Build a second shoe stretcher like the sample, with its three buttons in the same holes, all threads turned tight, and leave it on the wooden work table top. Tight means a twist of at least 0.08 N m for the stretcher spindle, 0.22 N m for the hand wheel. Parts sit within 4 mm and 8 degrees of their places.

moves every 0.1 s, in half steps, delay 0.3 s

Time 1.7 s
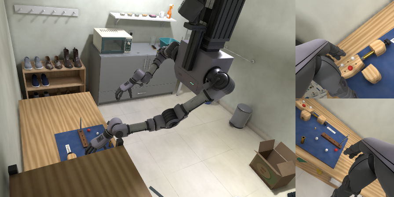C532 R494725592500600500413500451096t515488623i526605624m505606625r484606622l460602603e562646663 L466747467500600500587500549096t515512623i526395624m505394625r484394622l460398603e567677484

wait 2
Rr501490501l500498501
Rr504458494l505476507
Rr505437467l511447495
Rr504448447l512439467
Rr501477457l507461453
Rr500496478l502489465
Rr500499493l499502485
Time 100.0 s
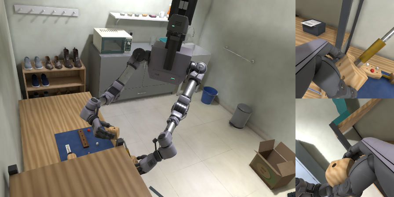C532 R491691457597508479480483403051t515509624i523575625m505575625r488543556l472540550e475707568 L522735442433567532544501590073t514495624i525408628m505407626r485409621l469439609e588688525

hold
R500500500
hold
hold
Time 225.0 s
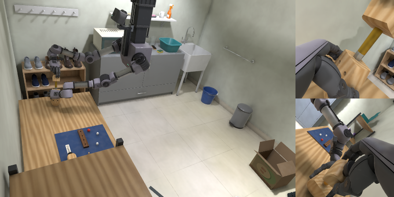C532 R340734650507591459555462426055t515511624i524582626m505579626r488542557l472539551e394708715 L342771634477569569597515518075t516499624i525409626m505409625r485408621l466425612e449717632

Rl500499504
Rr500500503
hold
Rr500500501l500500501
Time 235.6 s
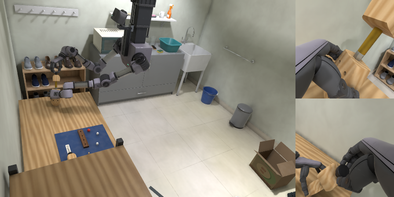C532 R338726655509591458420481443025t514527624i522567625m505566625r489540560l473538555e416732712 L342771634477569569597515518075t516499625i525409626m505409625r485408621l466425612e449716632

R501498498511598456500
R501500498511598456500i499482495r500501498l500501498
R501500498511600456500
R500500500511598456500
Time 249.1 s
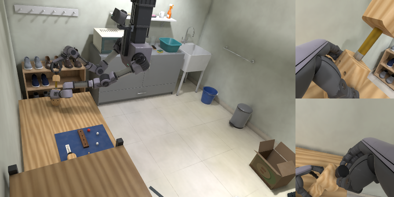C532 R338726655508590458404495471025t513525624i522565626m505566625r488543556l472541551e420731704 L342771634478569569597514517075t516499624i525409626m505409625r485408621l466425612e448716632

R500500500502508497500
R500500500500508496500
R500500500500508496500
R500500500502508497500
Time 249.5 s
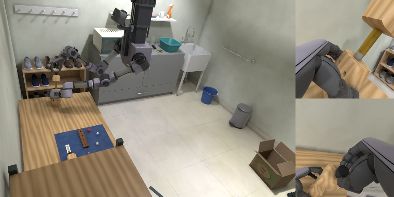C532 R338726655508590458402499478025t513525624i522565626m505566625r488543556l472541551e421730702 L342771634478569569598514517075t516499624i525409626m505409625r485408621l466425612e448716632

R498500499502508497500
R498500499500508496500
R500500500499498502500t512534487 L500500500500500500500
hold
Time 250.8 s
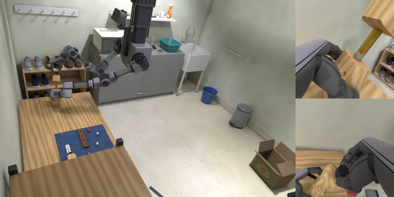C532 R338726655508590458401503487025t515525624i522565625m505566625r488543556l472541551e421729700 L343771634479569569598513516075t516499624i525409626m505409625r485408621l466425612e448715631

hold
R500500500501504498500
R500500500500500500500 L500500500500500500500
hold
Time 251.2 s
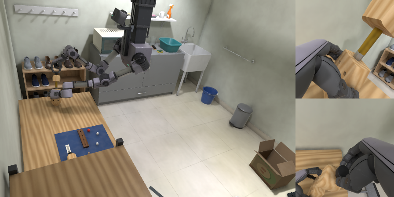C532 R338726655508590458400506495025t515525624i522565625m505566625r488543556l472541551e422728698 L343771634479569569598513516075t516499624i525409626m505409625r485408621l466425612e448715631

hold
hold
hold
Lt499480500i499511500m500504500l501506500
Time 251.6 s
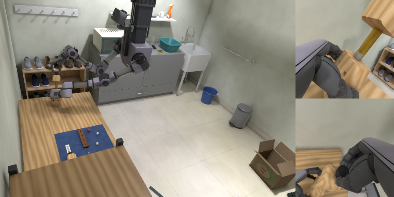C532 R338726655508590458400506494025t516525624i522565625m505565625r488543556l472541551e422728699 L343771635480569569598513515075t516499624i525409626m505409625r485408621l466425612e447714631

L498500499500500504500t500498500i500501500m500501500r500501500l500501500
Lt500501500i500499500m500499500r500499500l500499500
L499500497498502503500l500502500
Rt505534487m500486494 L501500498498502503500t500500501i500499500m500499500r500498500l499498500
L501496494t500499500r500498500l499497500
Rt501534487m500488494 L506480476t500502500i500496500m500496500r500495500l499494500
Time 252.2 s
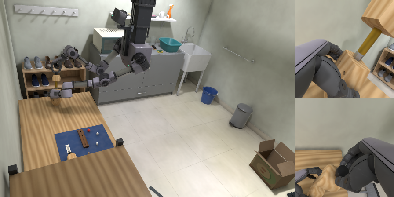C532 R338726655508590458400506494025t519525624i522565625m505564625r488543556l472541551e422728699 L343770635480569569598514515080t516502624i525407625m505407625r485408622l466425612e447713630

L512456458502500501500t499506500i501493500m500492500r499492500l497486497
L513434457510500499500t499508499i501493500m500491500r499492500l496483495
L508422473518500496500t499505499i500496500r499494500l497487496
Rt500533487 L500422496526498494500t500501500i500498500l498492497
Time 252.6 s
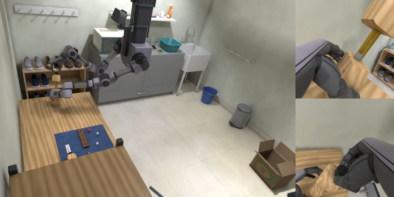C532 R338726655508590458400507494024t520525624i522565625m505564625r488543556l472541551e422728699 L344767631479569569598516514084t516504624i525404625m505404625r485404622l465421612e450717630

L495426513532498492500i500499500l498493497
L492430523533498493500
L492428523535498494500
L494438519531500494500
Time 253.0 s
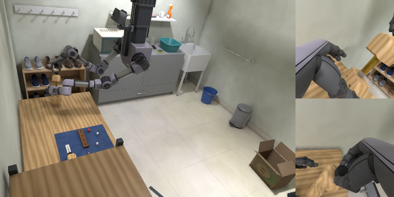C532 R338726655508590458400507495025t519525624i522565625m505565625r488543556l472541551e422728699 L345750627481559579598510517096t515510624i526398625m505397625r484397622l462405607e451718628

L495454513523500495500
L497472510
L500492504504500500500
Rt501533487
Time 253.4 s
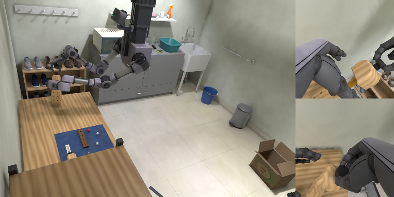C532 R338726655508590458400507495025t517525624i522565625m505565625r488543556l472541551e422728699 L343735632482540590598501519096t515509624i526397625m505397625r484397622l461401605e450716627

hold
hold
hold
hold
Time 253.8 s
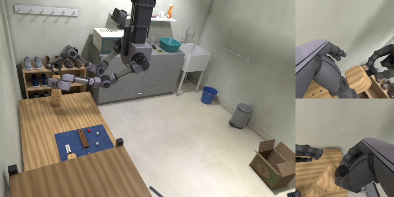C532 R338726655508590458400507495025t516525624i522565625m505566625r488543556l472541551e422728699 L343733633482536592598500519096t515509624i526397625m505397625r484397622l461401605e450717628

hold
hold
Li500499500r500503500
Lt500501499m500499500r502524499l502509503
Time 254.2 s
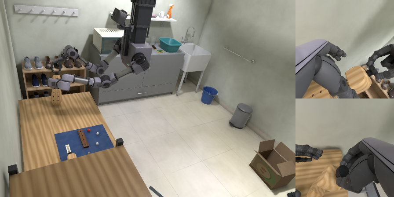C532 R338726655508590458400507495025t514526624i522565625m505566625r488543556l472541551e422728699 L343733633482536592598500519096t515509624i526397625m505397625r484396622l461401605e450717628

Lt500502499i500498499m500498500r504553482l508537502
Lt500503499m500497500r504557457l512559481
Lr502537451l509549453
Lr500512466
Lr500502486l500503475
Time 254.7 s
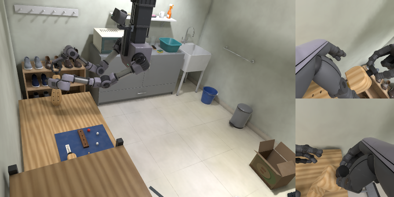C532 R338726655508590458400507495025t514526624i522565625m505566625r488543556l472541551e422728699 L343733633482536592598500519096t515510623i526397625m505396625r488437613l466426611e450717628

Lr500500494l500499492
Lr500500496l500499496
hold
hold
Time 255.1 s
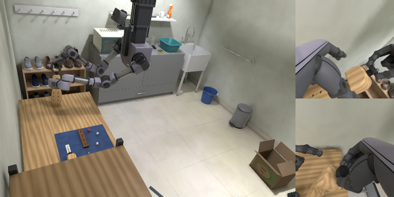C532 R338726655508590458400507495025t514526624i522565625m505566625r488543556l472541551e422728699 L343733633482536592598500519096t515512623i525399626m505394625r489461570l473463563e450717628

hold
Rt506532488m500485494
hold
hold
hold
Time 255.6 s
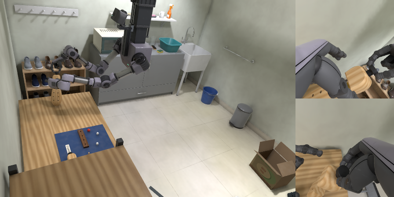C532 R338726655508590458400507495025t514526624i522565625m505566625r488543556l472541551e422728699 L343733633482536592598500519096t515512623i525399626m505394625r489460566l473462560e450717628

hold
hold
hold
hold
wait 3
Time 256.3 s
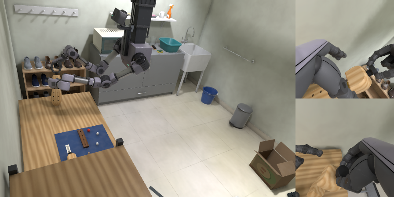C532 R338726655508590458400507495025t515526624i522565625m505566625r488543556l472541551e422728699 L343733633482536592598500519096t515512623i525399626m505394625r489460566l473462560e450717628

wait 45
Rt503532488i499481493m500486495
hold
hold
hold
hold
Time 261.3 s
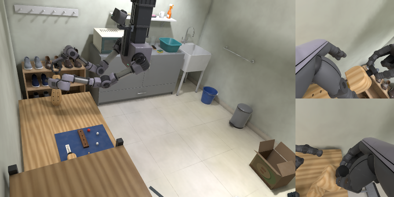C532 R338726655508590458400507495025t515526624i522565625m505566625r488543556l472541551e422728699 L343733633482536592598500519096t515512623i526398626m505394625r489460566l473462560e450717628

hold
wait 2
Rt506532488m500485494
hold
hold
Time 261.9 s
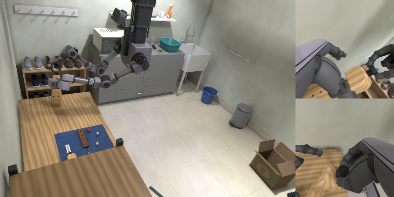C532 R338726655508590458400506495025t514526624i522565625m505567625r488543556l472541551e422728698 L343733633482536592598500519096t515512623i526398626m505394625r489460566l473462560e450717628

hold
hold
hold
hold
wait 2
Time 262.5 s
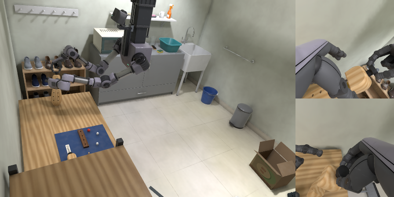C532 R338726655508590458400506495025t514526624i522565625m505566625r488543556l472541551e422728699 L343733633482536592598500519096t515512623i526398626m505394625r489460566l473462560e450717628

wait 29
Rt506532488i498480493
hold
hold
hold
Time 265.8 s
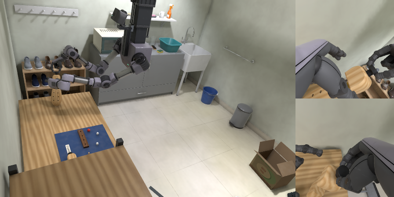C532 R338726655508590458400506495025t515526624i522565625m505566625r488543556l472541551e422728699 L343733633482536592598500519096t515512623i526397625m505394625r489460566l473462560e450717628

hold
hold
hold
hold
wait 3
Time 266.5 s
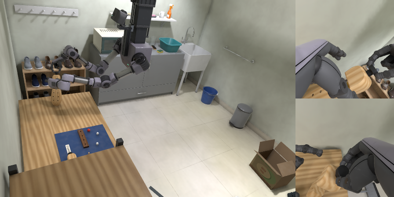C532 R338726655508590458400506495025t516525624i522565626m505566625r488543556l472541551e422728699 L343733633482536592598500519096t515512623i526397625m505394625r489460566l473462560e450717628

Li500498499
hold
hold
hold
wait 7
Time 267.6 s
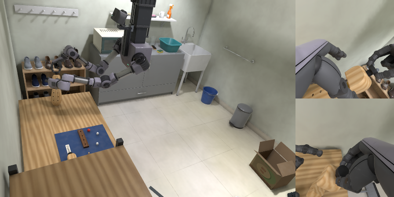C532 R338726655508590458400506495025t516525624i522565626m505566625r488543556l472541551e422728699 L343733633482536592598500519096t515512623i525399626m505394625r489460566l473462560e450717628

hold
hold
Rt503532488
hold
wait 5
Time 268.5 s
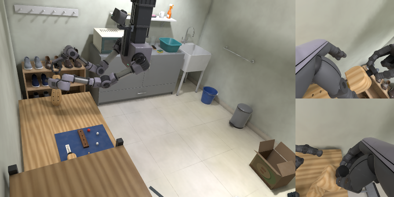C532 R338726655508590458400506495025t515526624i522565625m505566625r488543556l472541551e422728699 L343733633482536592598500519096t515512623i525399626m505394625r489460566l473462560e450717628

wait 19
Rt506532488
hold
hold
hold
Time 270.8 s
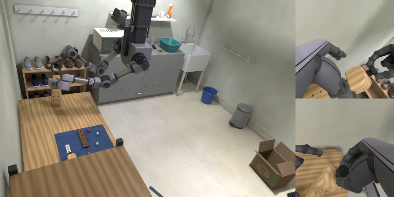C532 R338726655508590458400506495025t515526624i522565625m505566625r488543556l472541551e422728699 L343733633482536592598500519096t515512623i526399626m505394625r489460566l473462560e450717628

hold
hold
hold
hold
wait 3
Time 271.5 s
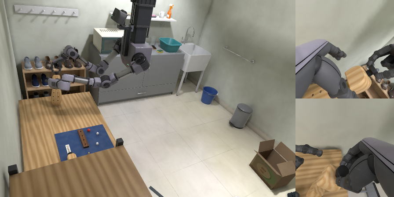C532 R338726655508590458400506495025t516525624i522565626m505566625r488543556l472541551e422728699 L343733633482536592598500519096t515512623i526398626m505394625r489460566l473462560e450717628

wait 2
L491510529500504496500t500492502i500501500m500504500
L482522557500510491500t500488502i500505500m500507500
L481526567t500486501i499507499m500510500
Rt504532488 L489522558t500495500i500505498m500511500
L497514535500502500500t500498499i500503498m500505500
Lt500498500i500499499m500505500
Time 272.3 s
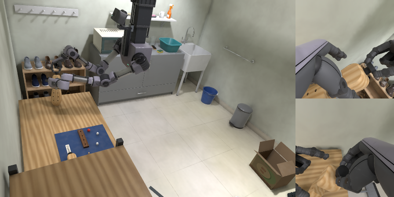C532 R338726655508590458400506495025t516525624i522565626m505566625r488543556l472541551e422728699 L341736641488536592599496515087t515503625i525405627m505399625r489460566l473462560e446712631

L499500497i500502500m500503500
Lt500496500i500503500l500500499
Lt500499500i500501500
Li500501500
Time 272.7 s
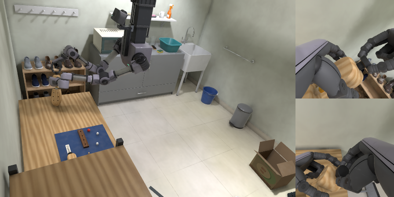C532 R338726655508590458400506495025t515525624i522565626m505566625r488543556l472541551e422728698 L340738647489536593599496514076t515498624i525408625m505408625r489460566l473462560e446712633

hold
Lt499497500i500504500m500504500l500500501
Lt500495500i500505500m500505500
Li500505500m500505500
Lt500496500i500505500m500505500
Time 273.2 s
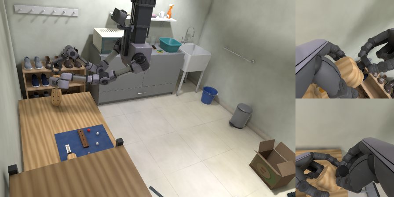C532 R338726655508590458400506495025t515525624i522565626m505566625r488543556l472541551e422728698 L340739647489536593599496514071t515496624i524410625m505409625r489460566l473462559e446712633

Lt500496500i500505500m500505500
Lt500496500i500505500m500505500
Lt500496500i500505500m500505500
Lt500496500i500501500m500505500
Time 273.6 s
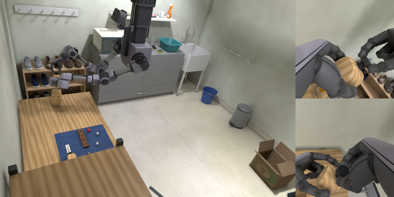C532 R338726655508590458400506495025t515525624i522565626m505566625r488543556l472541551e422728699 L340739647489536593599496514060t515491624i524417625m505416625r489460566l473462560e446712633

Lt500495500i500502500m500502500
Lt501482498i499509499m500508498r500499498l500500498
Rt503532488i499480492 Lt502470494i499516498m500514496r500500497
Lt503466491i499518497m500516495r500500497l500500497
Lt503465491i498519497m500518495r500500497
Lr500500497l500500498
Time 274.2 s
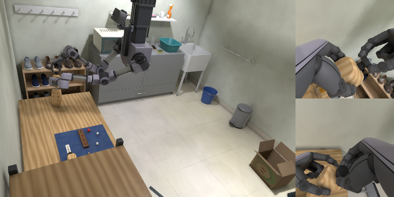C532 R338726655508590458400506495025t515525624i522565626m505566625r488543556l472541551e422728698 L340739647489536593599496514052t515487625i523420625m505420625r489460565l473462559e446712633

Lr500500497l500500498
Lr500500497l500500498
hold
Lr500499497l500499498
